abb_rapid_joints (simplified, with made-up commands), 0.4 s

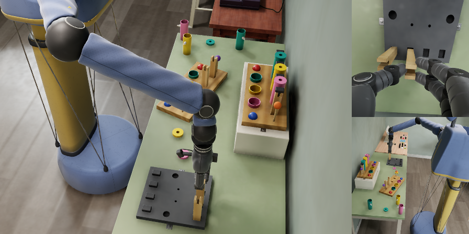R joints 97 58 -125 76 -62 9 13, 785 -662 167, 1 0 -100, -11 99 0, 13, tips 0 -18 176, 15 18 178, -15 17 178. Torso joints 873. Base. Camera 946 -1529 1353, -20 68 -70, 96 29 1
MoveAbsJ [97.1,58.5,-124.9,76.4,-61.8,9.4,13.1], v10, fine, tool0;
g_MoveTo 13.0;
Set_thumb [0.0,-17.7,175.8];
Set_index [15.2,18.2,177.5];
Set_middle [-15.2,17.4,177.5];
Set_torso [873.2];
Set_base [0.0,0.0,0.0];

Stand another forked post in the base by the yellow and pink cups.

MoveAbsJ [99.2,59.6,-122.2,86.7,-65.5,5.1,22.8], v200, fine, tool0;
g_MoveTo 0.0;
Set_thumb [0.0,-5.0,170.9];
Set_index [15.2,7.3,173.6];
Set_middle [-15.2,6.6,173.6];
Set_torso [871.9];
